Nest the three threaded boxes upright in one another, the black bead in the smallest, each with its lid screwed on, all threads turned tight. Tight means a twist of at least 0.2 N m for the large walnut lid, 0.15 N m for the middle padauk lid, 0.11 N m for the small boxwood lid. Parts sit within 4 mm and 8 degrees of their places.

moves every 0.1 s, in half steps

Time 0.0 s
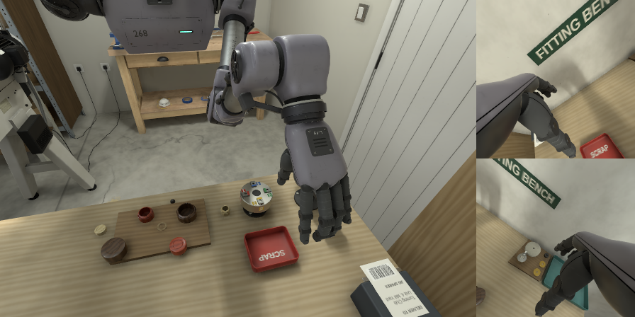C540 R398565302500600500524500403096t515488623i526605624m505606625r484606622l460602603e348465373 L525575311500600500476500597096t515512623i526395624m505394625r484394622l460398603e493574392

hold
B499502500
B496508500
B491517501
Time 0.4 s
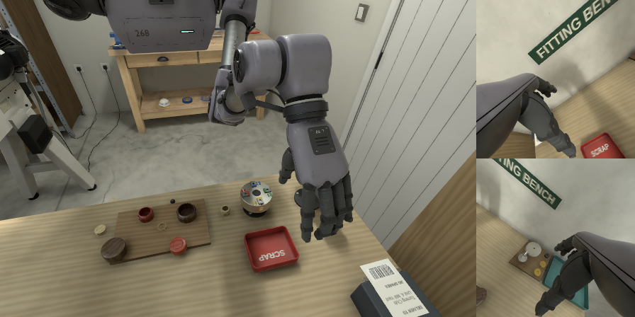C540 R399565303500600500524500403096t515488623i526605624m505606625r484606622l460602603e349465374 L526575311500600500476500597096t515512623i526395624m505394625r484394622l460398603e494574393

B486526502
B482534502
B479542502
B476548503
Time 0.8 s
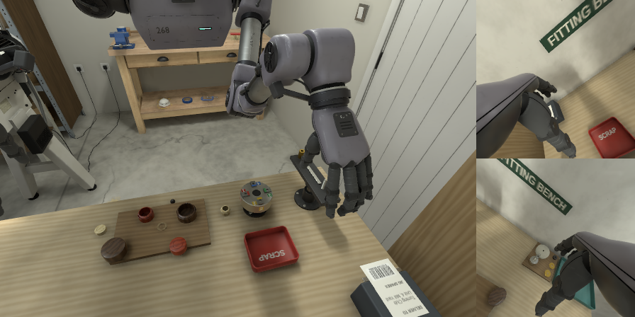C540 R412565313500600500525500403096t515488623i526605624m505606625r484606622l460602603e361465384 L539575322500600500476500597096t515512623i526395624m505394625r484394622l460398603e506574403

B473554503
B470557503
B468561503
B467563504
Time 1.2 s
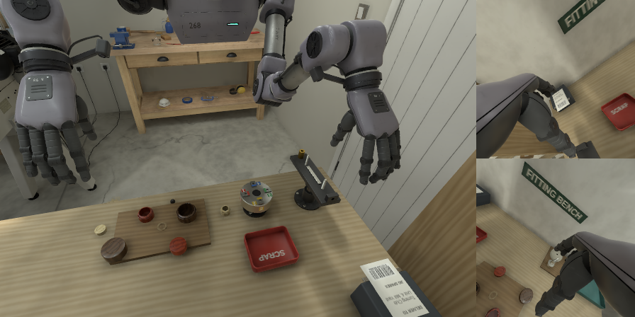C540 R436565333500600500526500403096t515488623i526605624m505606625r484606622l460602603e382465401 L563575344500600500475500597096t515512623i526395624m505394625r484394622l460398603e527574422

B468563504
B469561503
B470558503
B471556503
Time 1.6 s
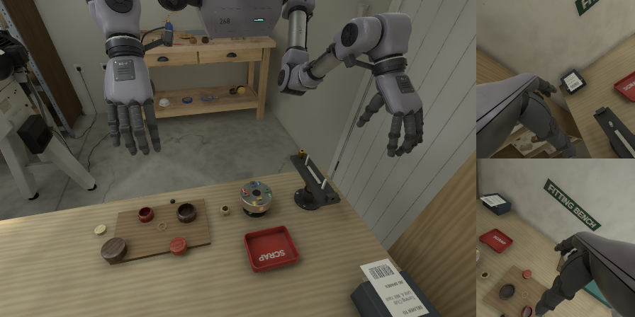C540 R460565352500600500527500404096t515488623i526605624m505606625r484606622l460602603e405465419 L586575364500600500474500596096t515512623i526395624m505394625r484394622l460398603e550574442

B473553503
B476547502
B479540502
B483533502
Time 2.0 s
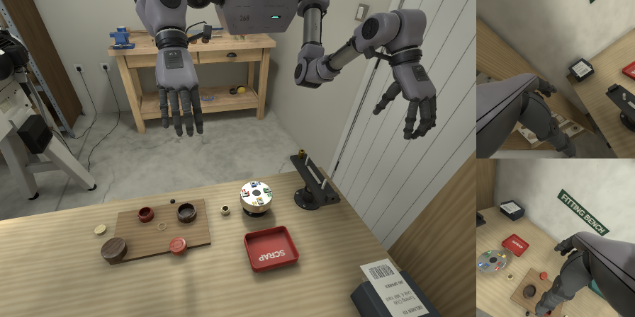C540 R475565365500600500527500404096t515488623i526605624m505606625r484606622l460602603e423465434 L602575378500600500473500596096t515512623i526395624m505394625r484394622l460398603e567574458

B487525502
B491517501
B496508500
hold
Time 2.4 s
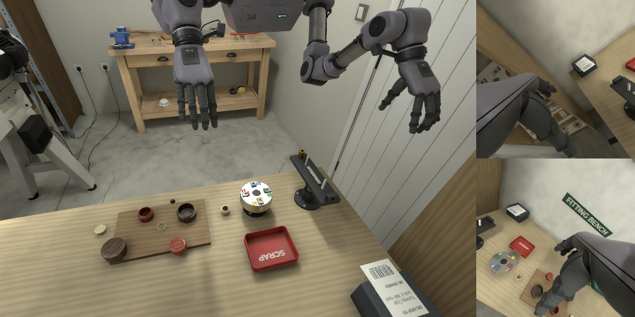C540 R482565371500600500528500404096t515488623i526605624m505606625r484606622l460602603e429465440 L609575384500600500473500596096t515512623i526395624m505394625r484394622l460398603e574574464

hold
hold
hold
hold
R500506500e500506500 L500506500e500506500
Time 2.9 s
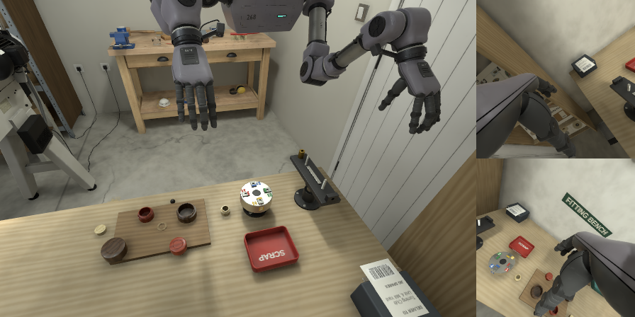C540 R482565371500600500528500404096t515488623i526605624m505606625r484606622l460602603e429465440 L609575384500600500473500596096t515512623i526395624m505394625r484394622l460398603e574574464

R500520500e500520500 L500520500e500520500
R500538500e500536500 L500538500e500536500
R500550500e500546498 L500550500e500546502
R500554500e499550494 L500554500e499548504
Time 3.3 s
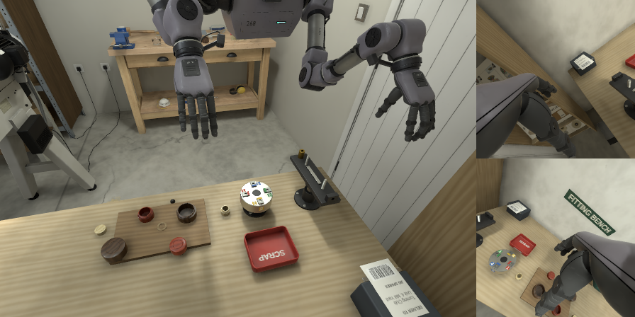C540 R482571371500600500528500404096t515488623i526605624m505606625r484606622l460602603e429472440 L609581384500600500473500596096t515512623i526395624m505394625r484394622l460398603e574581464

R500550500e499546496 L500550500e499546504
R500540500e500540500 L500540502e500542500
R500536500e500540502 L500536500e500540498
R500530502e499534506 L500530500e501536494
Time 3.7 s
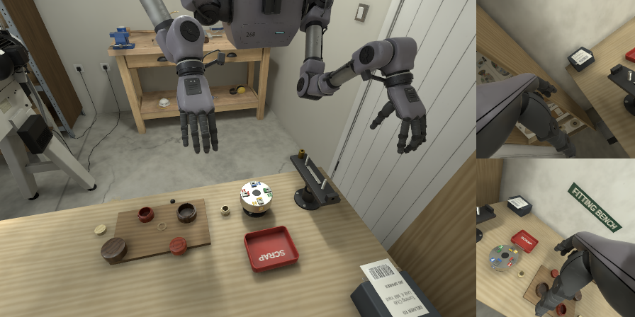C540 R482582371500600500527500404096t515488623i526605624m505606625r484606622l460602603e429481439 L609592384500600500473500596096t515512623i526395624m505394625r484394622l460398603e574590465

Re501520506 Le501520494
hold
R500498498
hold
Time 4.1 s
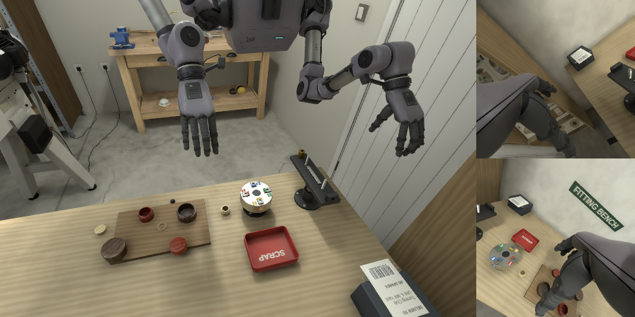C540 R482583371500600500527500404096t515488623i526605624m505606625r484606622l460602603e429484440 L609593384500600500473500596096t515512623i526395624m505394625r484394622l460398603e574593464

hold
hold
Rr500499500
Rr502480500l502492504
Rr504448487l508464505
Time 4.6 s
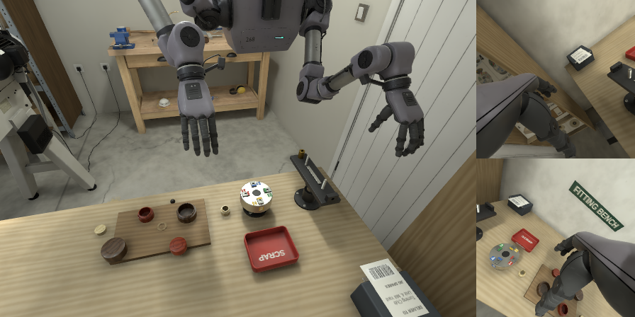C540 R482584371500600500528500404096t515488623i526605624m505606625r485593622l461597606e429484440 L609594384500600500473500596096t515512623i526395624m505394625r484394622l460398603e574593464

Rr505438457l512440485
Rr503459448l510447457
Rr501486463l505474455
Rr500499484l500495474
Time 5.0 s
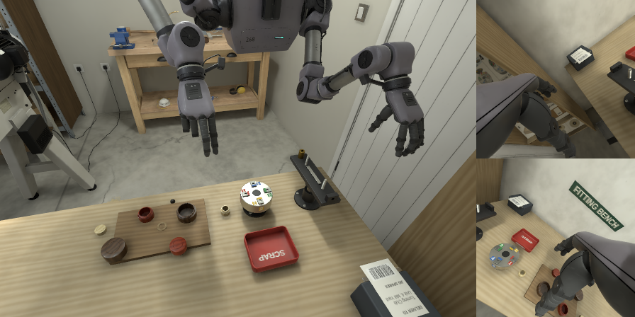C540 R482584371500600500527500404096t515488623i526605624m505606625r489540571l473537566e429484440 L609594384500600500473500596096t515512623i526395624m505394625r484394622l460398603e574593464

Rr500500494l500501491
Rl500501496
Lr500502500
Lr502520501l502508504
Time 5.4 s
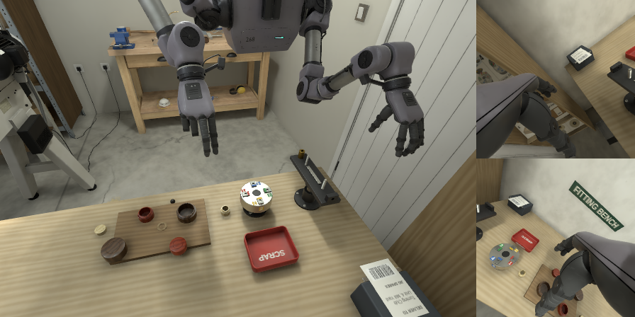C540 R482584371500600500528500404096t515488623i526605624m505606625r489540566l473538560e429484440 L609594384500600500473500596096t515512623i526395624m505394625r484395622l460398603e574593464

Lr504552487l508536505
Lr505562457l512560485
Lr503541447l510553457
Lr500514461l505526455
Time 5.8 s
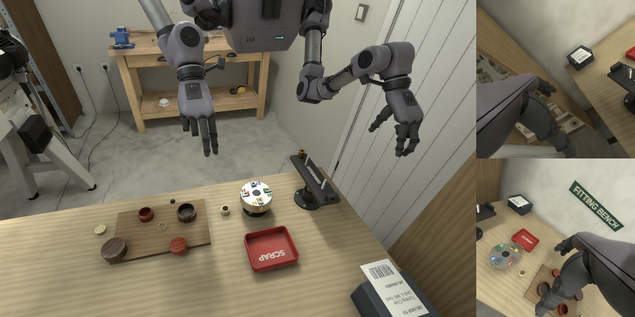C540 R482584371500600500528500404096t515488623i526605624m505606625r489540566l473538560e429484440 L609594384500600500473500596096t515512623i526395624m505394625r489460575l473463577e574593464

Ll500505474
Lr500500495l500499491
Ll500499496
hold
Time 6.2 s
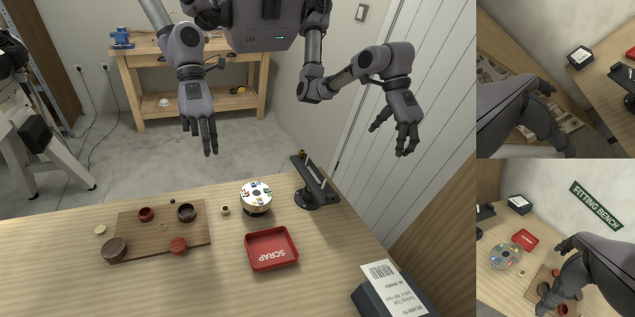C540 R482584371500600500528500404096t515488623i526605624m505606625r489540566l473538560e429484440 L609594384500600500473500596096t515512623i526395624m505394625r489460567l473463560e574593464

R494500499498500500500
R487498498496500499500
R481496498495502497500
R477496496495502497500
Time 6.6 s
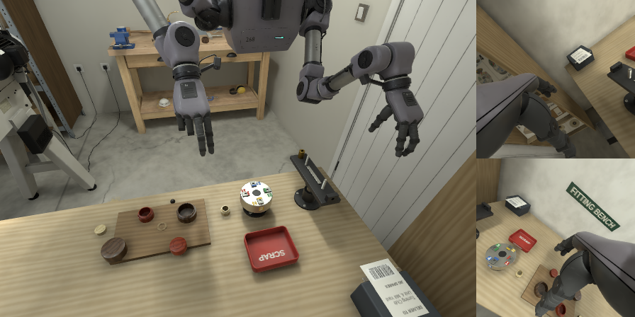C540 R479583370501600497527497404096t515488623i526605624m505606625r489540566l473538560e425486442 L609594384500600500473500596096t515512623i526395624m505394625r489460566l473462560e574593464

R471498496493502497500
R467498497489502498500
R463500497489504496500
R459502498489504496500
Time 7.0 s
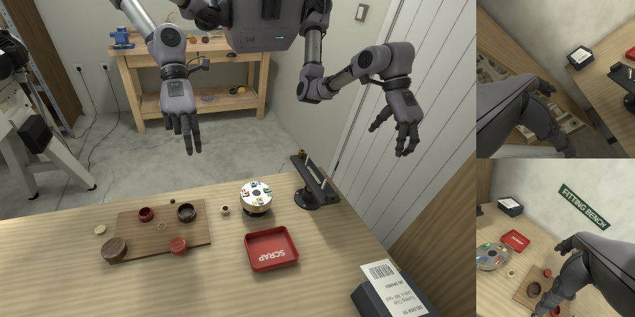C540 R472583369503599490525490404096t515488623i526605624m505606625r489540566l473538560e413495447 L609594384500600500473500596096t515512623i526395624m505394625r489460566l473462560e574593464

R459504500487504496500
R460506502487506496500
R460510504487508495500
R460512506487508495500
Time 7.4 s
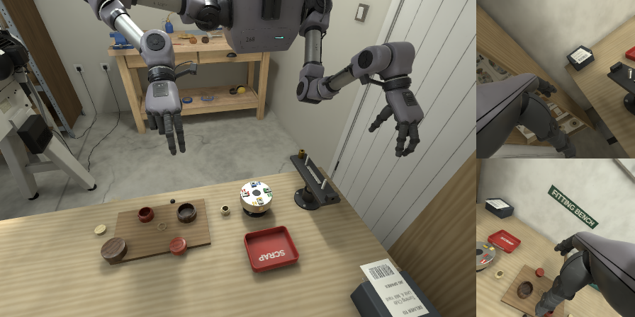C540 R463584369506598480520479404096t515488623i526605624m505606625r489540566l473538560e400512455 L609594384500600500473500596096t515512623i526395624m505394625r489460566l473462560e574593464

R465516507487508496500
R469518508487508496500
R473520509489510494500
R480524512491510494500
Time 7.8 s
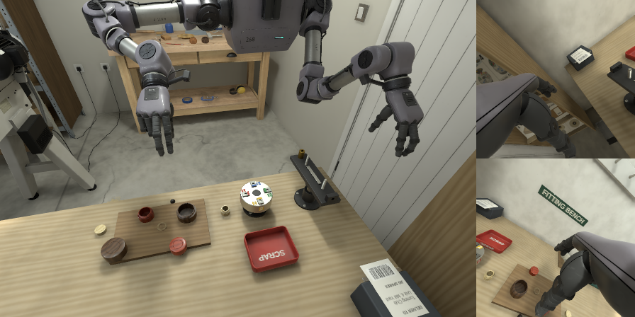C540 R457588370508595471512470405096t515488623i526605624m505606625r489540566l473538560e392536465 L609594384500600500473500596096t515512623i526395624m505394625r489460566l473462560e574593464

R484524513491510496500
R491524514491512496500e512618540
R495526513493512495500e521608534
R498526513495510495500e531606533
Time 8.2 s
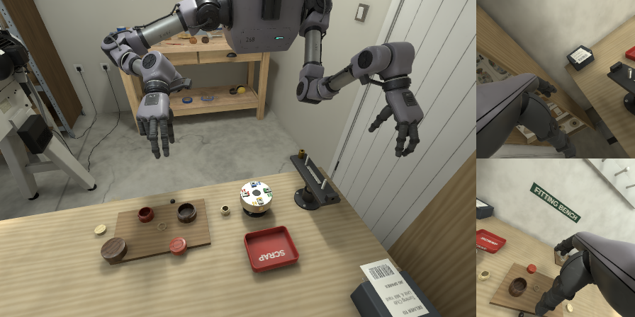C540 R455593373509593465503465406096t515488623i526605624m505606625r489540566l473538560e395562474 L609594384500600500473500596096t515512623i526395624m505394625r489460566l473462560e574593464

R505524513497510495500
R507522513497508496500
R509520513499508496500
R511518512499508496500
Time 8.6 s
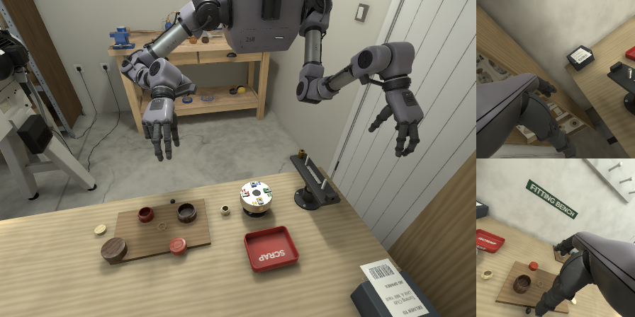C540 R456597376510593463496464407096t515488623i526605624m505606625r489540566l473538560e403581480 L609594384500600500473500596096t515512623i526395624m505394625r489460566l473462560e574593464

R512516510499506496500
R512514508499504496500
R509510506502504498500
R509508506502504498500
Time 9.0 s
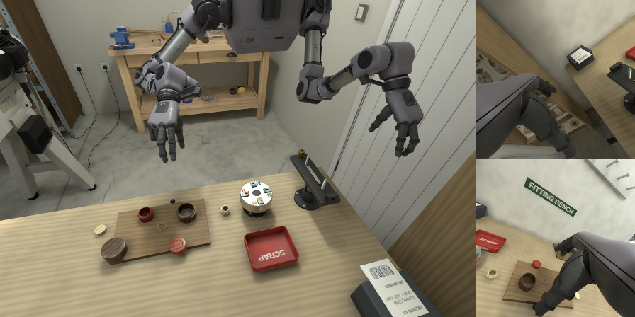C540 R459600377511592463492464407096t515488623i526605624m505606625r489540566l473538560e412593482 L609594384500600500473500596096t515512623i526395624m505394625r489460566l473462560e574593464

R507504505
hold
hold
hold
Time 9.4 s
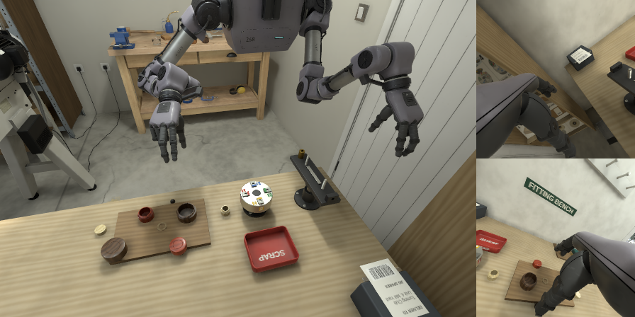C540 R460600378511592463491464407096t515488623i526605624m505606625r489540566l473538560e414595483 L609594384500600500473500596096t515512623i526395624m505394625r489460566l473462560e574593464

R497510496504514497500t500501500i500499500m500499500
R495520493507530496500t500504501i500496501m500495500
R496530489511546494500t500507501i499493501m500492500
R491536485515558493500t500509501i499491501m500490500
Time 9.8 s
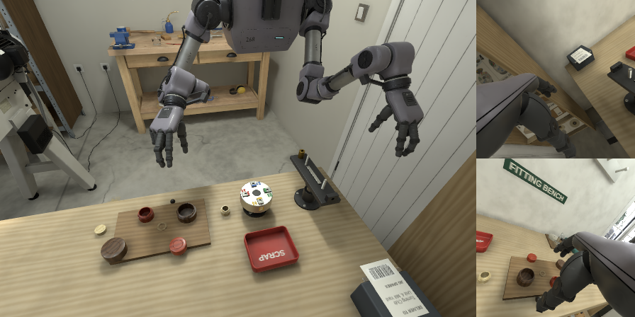C540 R458605376506594467468470410091t515493624i525599626m505600625r489540566l473538560e432608481 L609594384500600500473500596096t515512623i526395624m505394625r489460566l473462560e574593464

R489540484519564492500t500511500i499490500m500490500
R491542484519564492500t500511500i499490500m500489500
R491540485519564494500t500511500i499490500m500489500
R489542486519566494500t500511500i499490500m500489500
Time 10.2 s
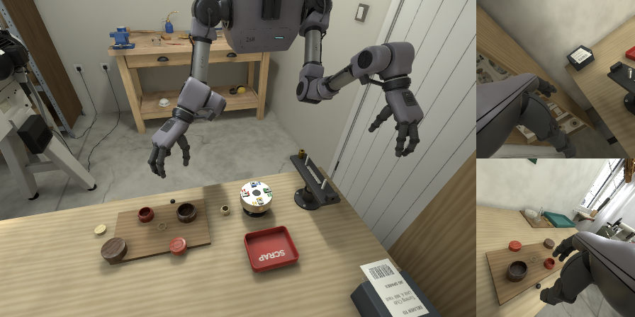C540 R455614374500598479429485432064t515507624i524586626m505586625r489540566l473538560e459615470 L609594384500600500473500596096t515512623i526395624m505394625r489460566l473462560e574593464

R489540484517566494500t500511500i499490500m500489500
R486540482517566494500t500511500i499490500m500489500
R487540484517564493500t500510500i499489500m500489500
R485540485517564493500t500510500i499489500m500489500
